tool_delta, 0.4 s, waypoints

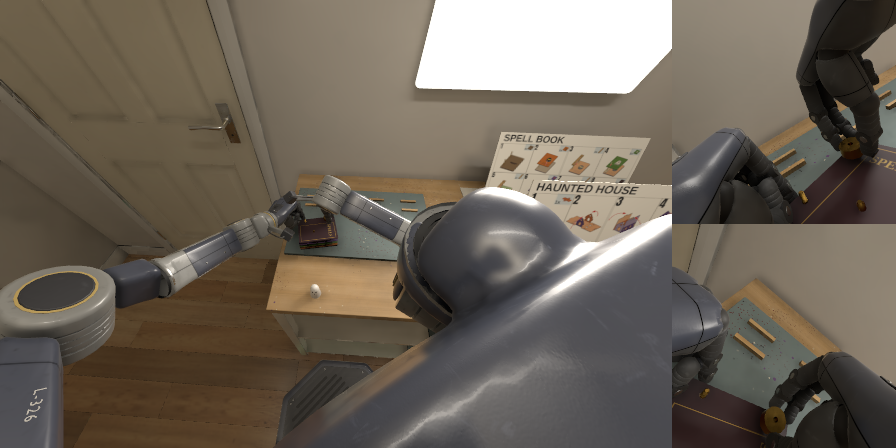R -22 558 470, 0 100 0, 3 0 100, 15, tips 13 31 125, 25 63 126, 6 58 124, -10 42 58, -22 41 53. L -112 573 477, 36 87 33, -23 43 -87, 0, tips 21 -44 80, 18 -47 124, 6 -43 74, -10 -40 66, -22 -39 60. Base. Head -41 52. Camera 628, 0 79 62, 100 0 0

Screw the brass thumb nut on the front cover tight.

R500500501500500500518t501491500i499510499m500514501r500498502l501499503 L500500500500500500501t500500500i500499500m500500500r500500500l500500501 B500500500 E500500
